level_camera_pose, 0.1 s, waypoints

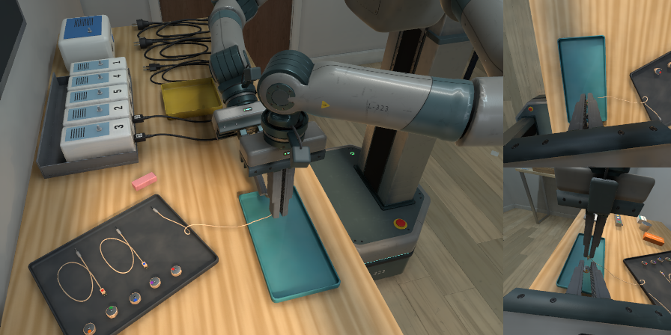R 31 545 531, 29 55 -78, -94 0 -35, 15. L 47 548 480, 0 100 -1, -94 -1 -33, 5. Camera 605, 0 68 73, 100 0 0
R508636383529555422406500465015 L512637370500600499406499467005

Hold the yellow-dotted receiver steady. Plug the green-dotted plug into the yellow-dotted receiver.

R508636383528555421406501466000 L511637371500600499406500467000
